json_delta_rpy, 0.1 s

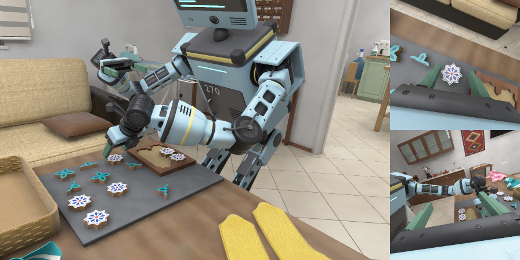R 506 -79 283, -8 99 -7, 100 7 -6, 110. L 632 48 52, 11 -60 -79, -98 -19 1, 65. Base. Camera 975 820 442, -62 -70 -35, -76 65 6

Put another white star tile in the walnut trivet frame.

{}
